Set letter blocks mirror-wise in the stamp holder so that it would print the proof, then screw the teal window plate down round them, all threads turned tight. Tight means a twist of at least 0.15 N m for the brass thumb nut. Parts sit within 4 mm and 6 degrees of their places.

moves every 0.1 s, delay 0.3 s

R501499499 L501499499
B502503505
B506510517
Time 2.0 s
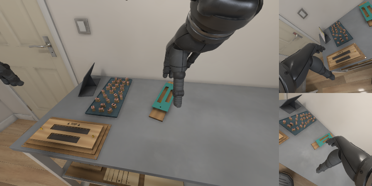C537 R518536304500600500504500600096t515488623i521606624m504606625r487607622l472604602e594505266 L418536297500600500496500400096t515512623i521394624m504394625r487393622l472396602e369520220 E502523

B511520533
B516530548
B520537560
B523542568
B523543570
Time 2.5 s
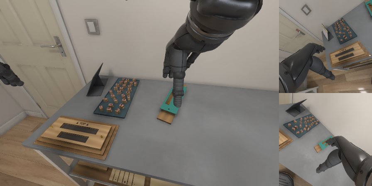C537 R518536305499600500504500600096t515488623i521606624m504606625r487607622l472604602e595506264 L418536297499600500496500400096t515512623i521394624m504394625r487393622l472396602e369520222 E502523

L501498498 B522541567
B520538562
B517532552
B512522537
B506512521
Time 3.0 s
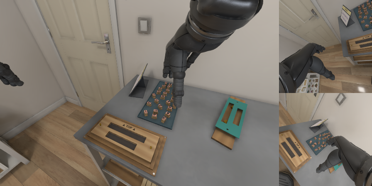C537 R518536304500600499504501600096t515488623i521606624m504606625r487607622l472604602e598505262 L418536297500600500496500400096t515512623i521394624m504394625r487393622l472396602e371520221 E502523

hold
hold
hold
hold
hold
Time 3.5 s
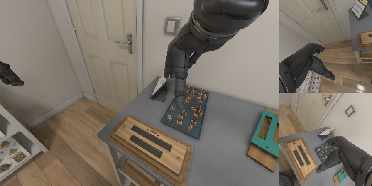C537 R519536304500600500504500600096t515488623i521606624m504606625r487607622l472604602e595506265 L419536296500600500496500400096t515512623i521394624m504394625r487393622l472396602e369520219 E502523

hold
hold
hold
hold
hold
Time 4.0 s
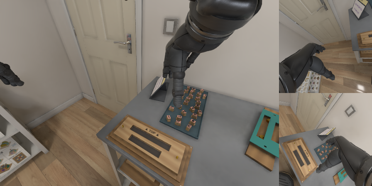C537 R518536304500600499504501600096t515488623i521606624m504606625r487607622l472604602e594505266 L418536297500600500496500400096t515512623i521394624m504394625r487393622l472396602e369520219 E502523

hold
Ri499500500m500493500r500499500
Ri497500500m500467494r500480501l501492504
Ri495500500m501445473r501448487l503463506
Ri495500500m502450457r502438457l507439486
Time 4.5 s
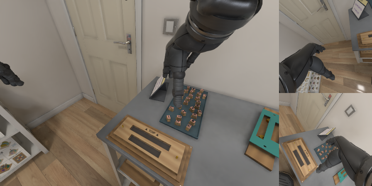C537 R518536304500600500504500600096t515488623i521606624m504606625r487607622l472604602e594505266 L418536297500600500496500400096t515512623i521394624m504394625r487393622l472396602e369520220 E502523

Rm502473461r502459447l506447460
Rl504474456
Rm500497492r501499488l500497474
Rm500500495r500500498l500500492
Rm500500496r500500498l501500498
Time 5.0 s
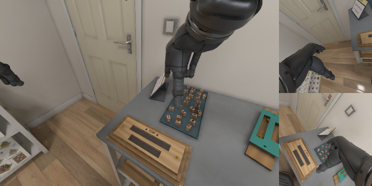C537 R518536304500600500504500600072t515488623i515605624m506544581r489540575l479539579e594505266 L418536297500600500496500400096t515512623i521394624m504394625r487393622l472396602e369520220 E502523

Rr500500496l501500496
Rr500500498l500501497 E491508
Rr500500499l500500498 E471526
Rl500500499 E450544
E444549
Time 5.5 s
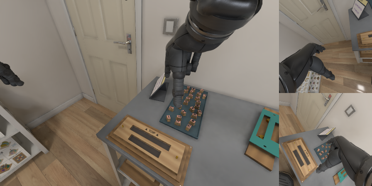C537 R518536305500600500504500600071t515488623i515605624m506543574r490540567l479539561e594505266 L418536297500600500496500400096t515512623i521394624m504394625r487393622l472396602e369520220 E502523

E459536
hold
hold
hold
hold
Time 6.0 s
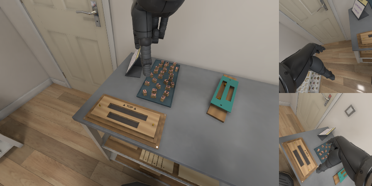C548 R501532309500600500483500599071t515488623i515605624m506543574r490540567l479539560e583501287 L405532280500600500517500401096t515512623i521394624m504394625r487393622l472396602e373516194 E489534

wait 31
R502499499
R503501499499501500500
R502503497497501502500
R497504494494502505500e502501500
R491505490491503508500e501500500
R487506487488504511500e501501500
R483507484484506514500e502502501
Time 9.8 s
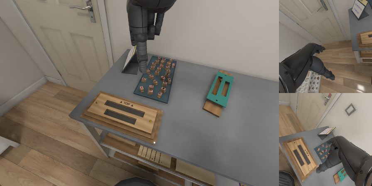C549 R500532309499600498482502598071t515488623i515605624m506543574r490540567l479539560e582502289 L404532279500600500519500402096t515512623i521394624m504394625r487393622l472396602e373516193 E488535

R481506481481508517500e503503501
R477503477477510519500e504503501
R476501475473513521500e504504501
R474496475469516521500e503503501
R472490475464519522500e503503501
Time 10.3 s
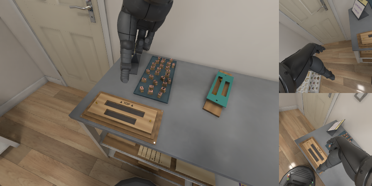C549 R491536301477594476488522597071t515488623i515605624m506543574r490540567l479539560e583502289 L404532279500600500519500402096t515512623i521394624m504394625r487393622l472396602e373516192 E488535

R472483478460521522500e504505502
R472476483456525522500e506506502
R473470490450528521500e506505501
R476465499446530520500e506505501
R479462511442532519500e506507502
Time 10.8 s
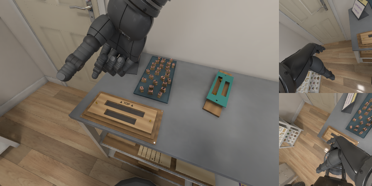C549 R475531288435553446497570571071t515488623i515605624m506543574r490540567l479539560e584504290 L404532279500600500519500402096t515512623i521394624m504394625r487393622l472396602e373516193 E488535

R484463523439532517500e506507502
R489467536434533516500e506507502
R495472548431534515500e506506501
R502481558429534515500e506507502
R508491562431533516500e505506502
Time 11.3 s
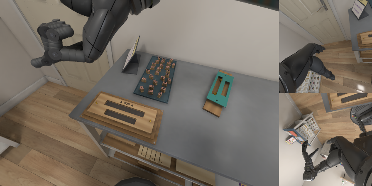C549 R460511291404480478483598486071t515488623i515605624m506543574r490540567l479539560e587506290 L404532279500600500519500402096t515512623i521394624m504394625r487393622l472396602e373516193 E488535

R512500562433533517500
R516510558438532517500
R520519556441533517500
R526527552443534518500e499500500
R531534545446535518500e499500500
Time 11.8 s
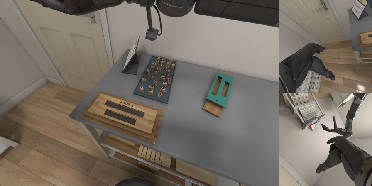C549 R461503321422479559437530428071t515488623i515605624m506543574r490540567l479539560e589508291 L404532279500600500519500402096t515512623i521394624m504394625r487393622l472396602e373516192 E488535

R535539538449536519500e499501501
R538543531452537519500e499499500
R540545523456537518500e498498500
R541545514460538516500e498498500
R541543507464538514500e498500501
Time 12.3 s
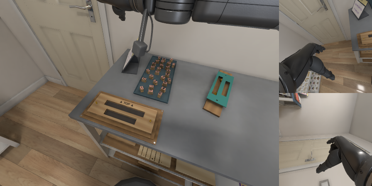C549 R477521350470549582414449499071t515488623i515605624m506543574r490540567l479539560e589509291 L404532279500600500519500402096t515512623i521394624m504394625r487393622l472396602e373516192 E488535

R540542501468537511500e496499501
R538537496473535509500e497498500
R537532491477534507500e497498500
R535528487480531505500e498499500
R531524486483528503500e497498500
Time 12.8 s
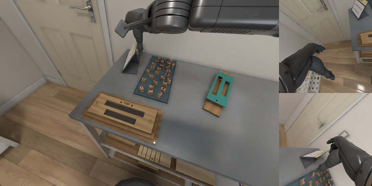C549 R498547356492590543458458581071t515488623i515605624m506543574r490540567l479539560e589509291 L404532279500600500519500402096t515512623i521394624m504394625r487393622l472396602e373516192 E488535

R527519486485525501500
R524516486488522500500
R520512487491519499500
R516509489493515499500
R512505491495511499500
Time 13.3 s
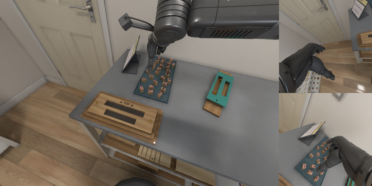C549 R515562349498599512511488599071t515488623i515605624m506543574r490540567l479539560e588508291 L404532279500600500519500402096t515512623i521394624m504394625r487393622l472396602e373516192 E488535

R508503494496507500500
R504501497
R502500499
hold
hold
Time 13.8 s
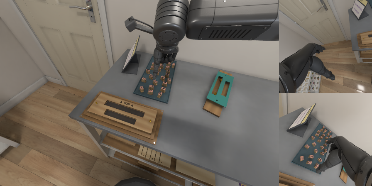C549 R523566343500600501536500593071t515488623i515605624m506543574r490540567l479539560e588508291 L404532279500600500519500402096t515512623i521394624m504394625r487393622l472396602e373516192 E488535

hold
hold
hold
R501498498
hold
R502498499
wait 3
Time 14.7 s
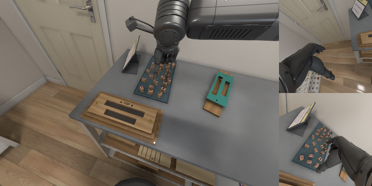C549 R523566343500600500536500593071t515488623i515605624m506543574r490540567l479539560e588508291 L404532279500600500519500402096t515512623i521394624m504394625r487393622l472396602e373516192 E488535

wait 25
R505494505t500504501i500490502
R511489513501500499500t500510502i500484502
R520490527t500511501i500484501
R528496538t500513500i500489500e508508501
R535503549t500510500i500489500e508512503
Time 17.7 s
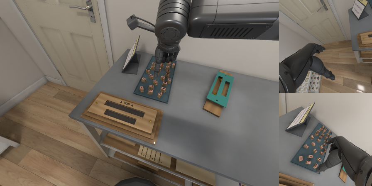C549 R524565345500600500536500593066t515490624i515599625m506543574r490540567l479539560e589509291 L404532279500600500519500402096t515512623i521394624m504394625r487393622l472396602e373516192 E488535

R538507553t500511500i500488500e506515506
R539513555t500512500i500489500e503518509
R539516554t500510500i500489500
R537522551t500510500i500494500
R535527548501501500500t500509500i500495500
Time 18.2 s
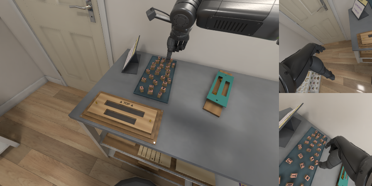C549 R540566367501600500536500593037t515509625i515578626m506543574r490540567l479539560e592513292 L404532279500600500519500402096t515512623i521394624m504394625r487393622l472396602e373516192 E488535

R527531538t500501499i500495499r500500499
R520532528501500500500t501512497i502484496m500500498r500501498l500500498
R510529515t500504500i499500500m500501500r500501500l501500500
R503523506t500508499i500495499m500500499r500500499e497508503
R500513501t499498501i499508501m500500501r500500501l500500501e497502502
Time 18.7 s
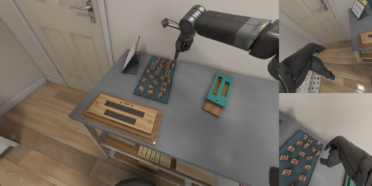C549 R557579391500600499537500593019t515521624i515567625m506543574r490540566l479539559e590525299 L404532279500600500519500402096t515512623i521394624m504394625r487393622l472396602e373516192 E488535

Ri500505501m500500501e498500501
hold
hold
hold
R500506499
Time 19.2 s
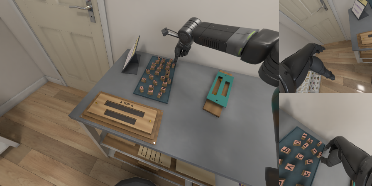C549 R559587394500600500536500593015t515525624i516568625m506544574r490540566l479539559e588529301 L404532279500600500519500402096t515512623i521394624m504394625r487393622l472396602e373516192 E488535

R499512500500499500500
R500514500
R500511500
R501507499
R501504499
hold
